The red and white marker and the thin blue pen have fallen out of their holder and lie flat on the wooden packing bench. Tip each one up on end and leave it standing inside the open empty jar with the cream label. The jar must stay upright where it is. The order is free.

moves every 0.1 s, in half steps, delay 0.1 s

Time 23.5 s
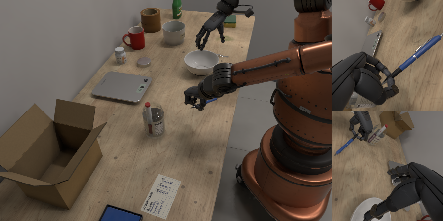C543 R534633485500600500410500456081t513490603i518589604m503590605r489590602e599528521 L514662429488599496564504423000t515471590i516454592m505462554r492464548e600585390

L491450498489510535500
L491452498489510535500
L489454496489510533500
L488456494489510533500
L489458496489512533500
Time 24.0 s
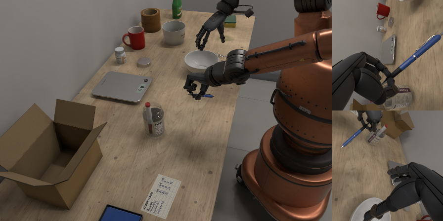C543 R535633485500600500410500456081t513490603i518589604m503590605r489590602e599528521 L510648428457590487553513416000t515471590i516454592m505462554r492464548e605576387

L487458497487512534500
L485458495489510535500
L486460493489510535500
L486462493489510533500
L483462496489510533500
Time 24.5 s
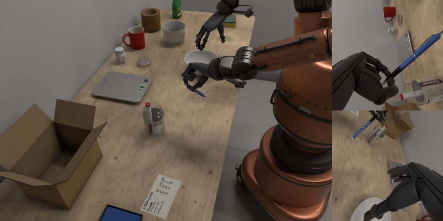C543 R534633485500600500410500456081t513490603i518589604m503590605r489590602e599528521 L506637427433572484541518410000t515471590i516454592m505462554r492464548e609573384

L480462494489510535500t500497499i501504497
L480464492487510536500
L477464491487510534500
L476462493489510533500
L474464492489512535500
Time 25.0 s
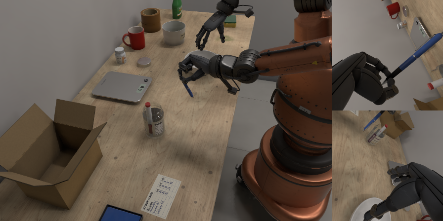C543 R534633485500600500410500456081t513490603i518589604m503590605r489590602e599528521 L500626425411543485525517405000t514471590i516454591m505462554r492464548e611578379

L471464488489510535500e496562482
L465466483489508535500
L460468486487510536500
L456474487489510533500
L450484487490510529500
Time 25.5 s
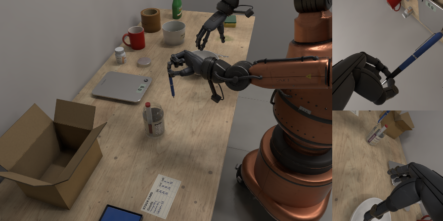C543 R535633485500600501410500456081t513490603i518589604m503590605r489590602e599528521 L491615421401512490511511401001t514471590i516454591m505462554r492464548e609589378

L447492485491508523500
L467496491495504513500
hold
hold
L502498498
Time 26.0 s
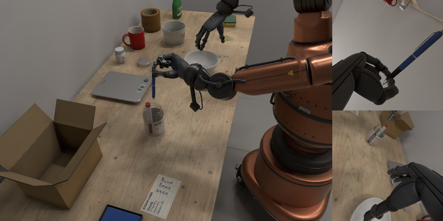C543 R534633485500600500410500456081t513490603i518589604m503590605r489590602e599528521 L481613419400495496503506400001t514471591i516454591m505462554r492464548e601592387

L500502498
L498522502497500497500
L501544504497500495500
L500560502497500495500
L500568500497498495500
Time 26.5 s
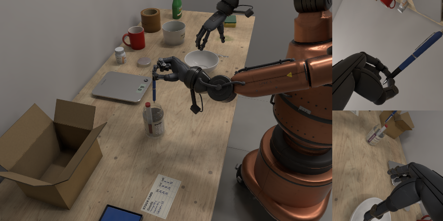C543 R534633485500600500410500456081t513490603i518589604m503590605r489590602e599528521 L481617419400497496504505400001t514471591i516454591m505462554r492464548e600594387

L498568500e493546506
L498568498
L498564500
L498556502
L500550500
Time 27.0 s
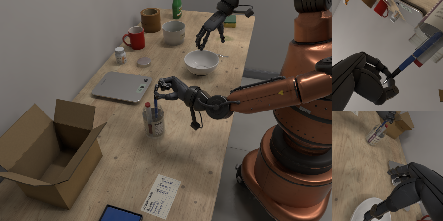C543 R534633485500600501410500456081t513490603i518589604m503590605r489590602e599528521 L481635419400499496504503400001t514471591i516454591m505462554r492464548e598606390

L500542500
L500524500t501496498i500503499
hold
hold
hold
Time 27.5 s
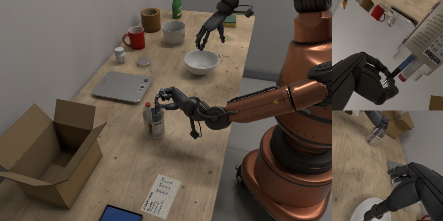C543 R534633485500600500410500456081t513490603i518589604m503590605r489590602e599528521 L481644419400499496504503400001t515471590i516454591m505462554r492464548e597612393

hold
L499512504
L497524507
L498526509
L499516506
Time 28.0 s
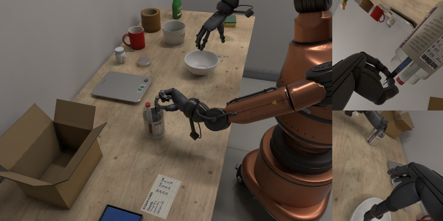C543 R534633485500600500410500456081t513490603i518589604m503590605r489590602e599528521 L480647420400499496504503400000t515471590i516454591m505462554r492464548e597614394

L500508502
hold
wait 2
Lt500498499i500502499
Lt501500500i500501500
Lt500502500i500498500
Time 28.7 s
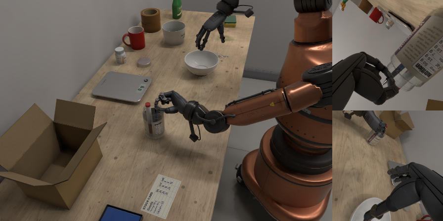C543 R534633485500600500410500456081t513490603i518589604m503590605r489590602e599528521 L480649421400499496504503400000t515471590i516454591m505462554r492464548e596616396

Lt500504500i499496500
Lt499509500i499489500m500500502r500501502
Lt499507501m500501505r500501504
Lt499503500m500500505r500501505
Lm500500505r500501504
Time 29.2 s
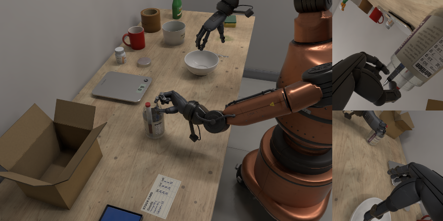C543 R534633485500600500410500456081t513490603i518589604m503590605r489590602e599528521 L480649420400499496504503400011t514478591i515447592m505462555r492465549e596616396

L504488501m500500504r500501503
L510468500
L520452500r500500502
L533442501r500500501e530456440
L551438501
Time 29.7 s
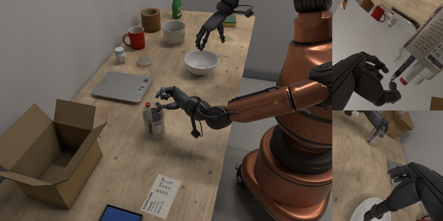C543 R534633485500600500410500456081t513490603i518589604m503590605r489590602e599528521 L482643420400499495505503400014t514479591i514442592m505463562r492466555e598610390

L568434501500502500500
L580436502
L585442504
L579452503e565492440
L568462503e557502452
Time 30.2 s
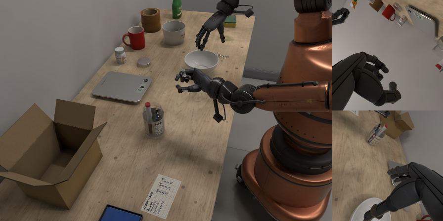C543 R534633485500600500410500456081t513490603i518589604m503590605r489590602e599528521 L500627421400499495505504400014t514479591i514442592m505463562r492466555e614600371

L548474504e539502471
L521488503e519500485
L505496503
hold
L500500500
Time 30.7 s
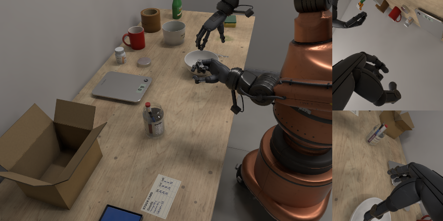C543 R534633485500600501410500456081t513490603i518589604m503590605r489590602e599528521 L510622422400499496504504400014t514479591i514442592m505463562r492466555e623601364

hold
hold
hold
hold
hold
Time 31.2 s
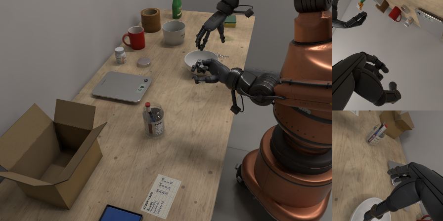C543 R534633485500600501410500456081t513490603i518589604m503590605r489590602e599528521 L510622422400499496504504400014t514479591i514442592m505463562r492466555e623601364

hold
hold
hold
hold
hold
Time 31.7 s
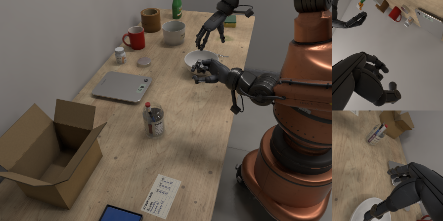C543 R534633485500600501410500456081t513490603i518589604m503590605r489590602e599528521 L510622422400499496504504400014t514479591i514442592m505463562r492466555e623601364

done
